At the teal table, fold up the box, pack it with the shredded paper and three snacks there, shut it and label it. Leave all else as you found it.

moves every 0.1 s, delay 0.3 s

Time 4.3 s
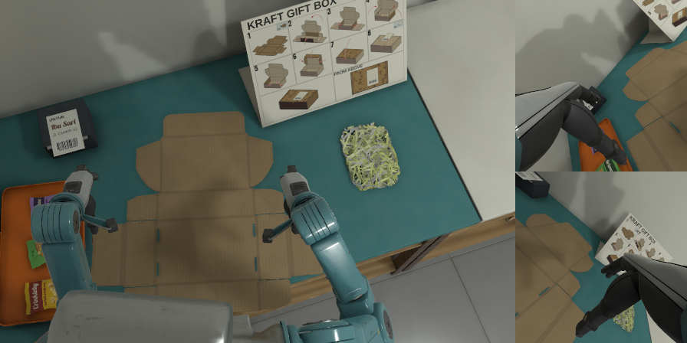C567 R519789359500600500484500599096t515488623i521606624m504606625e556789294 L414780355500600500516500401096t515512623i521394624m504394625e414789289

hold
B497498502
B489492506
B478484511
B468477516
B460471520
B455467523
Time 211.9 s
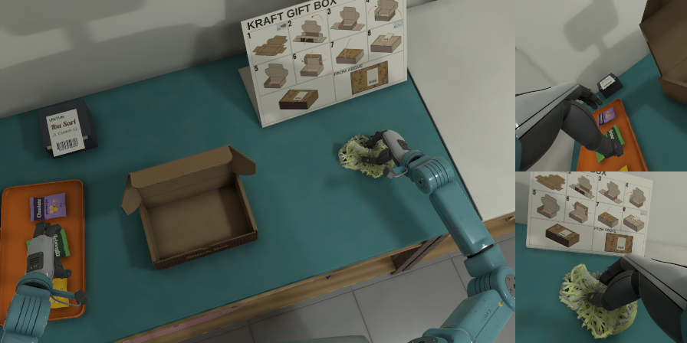C567 R571828407448585507505494600013t521533625i521559625m504564626e627797313 L395799333503595530532528409083t515502624i521404625m504404625e389773226

hold
Rm500498499
hold
hold
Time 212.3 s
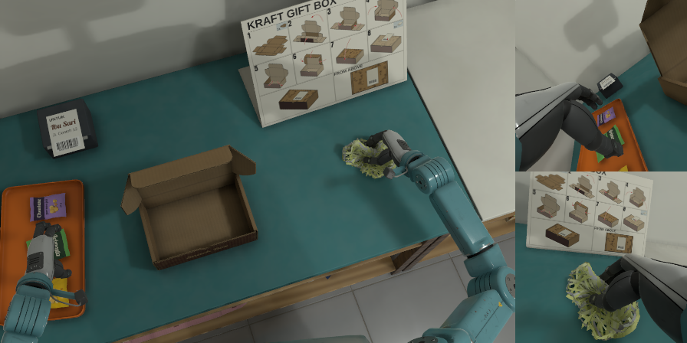C567 R571828407448585507505494600012t515533625i521560625m504559625e627797313 L395799333503595530532528409083t515502624i521404625m504404625e389773226

hold
R500493500m500501500
R500486500
R500481500m500502501
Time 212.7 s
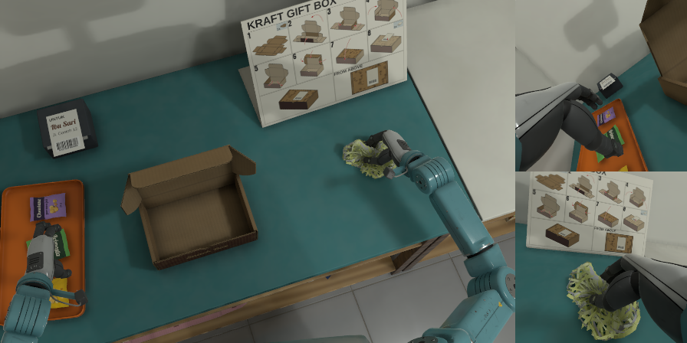C567 R571828407448585507505494600011t515533625i521560625m504558624e627797313 L395799333503595530532528409083t515502624i521404625m504404625e389773226

R500479500
R500473500
R500468500
R500466500
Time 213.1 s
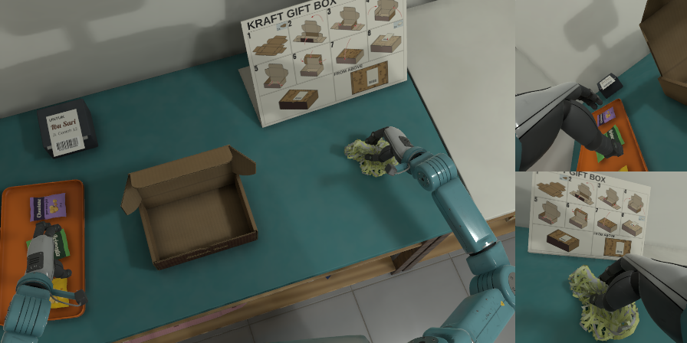C567 R571820407448585507505494600012t515533625i521561625m504560625e628794315 L395799333503595530532528409083t515502624i521404625m504404625e389773226

R500468500
R500480500
R500493500
hold
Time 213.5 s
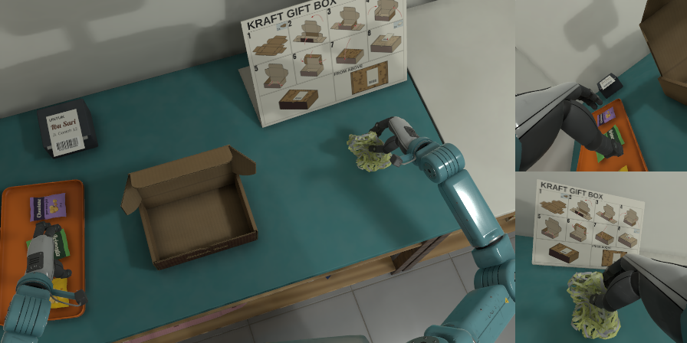C567 R571807407448585508505494600012t515533625i521561625m504560625e629789317 L395799333503595530532528409083t515502624i521404625m504404625e389773226

hold
hold
hold
hold
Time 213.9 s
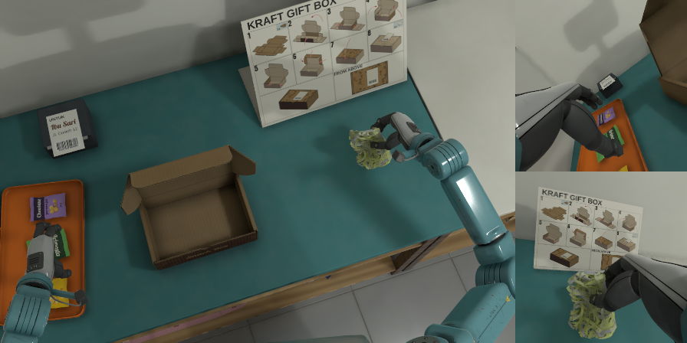C567 R571805407448585507505494600012t515533625i521561625m504560625e629789318 L395799333503595530532528409083t515502624i521404625m504404625e389773226

hold
hold
hold
R500480500
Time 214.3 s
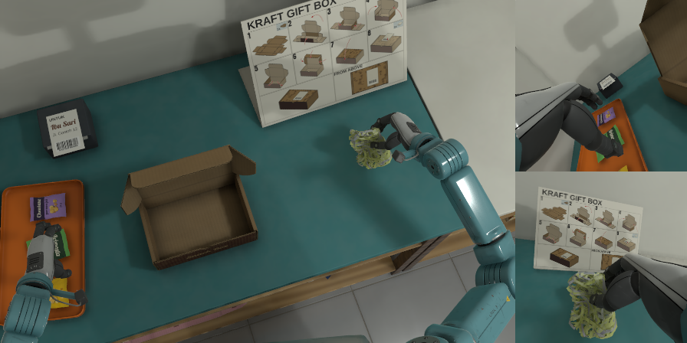C567 R571805407448585507505494600012t515533625i521561625m504560625e629789318 L395799333503595530532528409083t515502624i521404625m504404625e389773226

R497461499500501500500
R485459494501504500500
R471471489501508500500
R461484486501512501500
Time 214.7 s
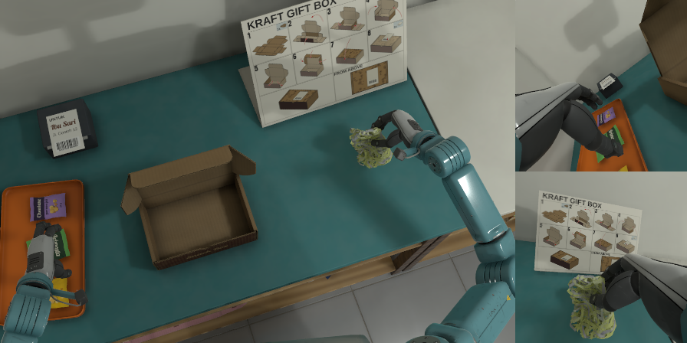C567 R570797407448585508506494600012t515533625i521561625m504560625e628786320 L395799333503595530532528409083t515502624i521404625m504404625e389773226

R456494484501513501500
R453499483502513501500
R453500483502514501500
R453501483502514501500e461511522
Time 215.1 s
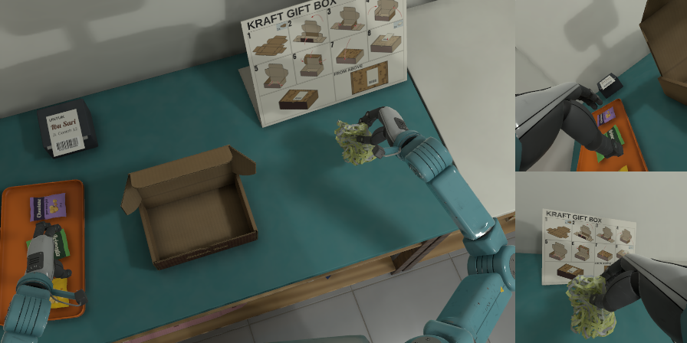C567 R555789401449584517521493598012t515533625i521561625m504560625e622788325 L395799333503595530532528409083t515502624i521404625m504404625e389773226

R457500484502513501500
R473499490501508500500
hold
R500501500
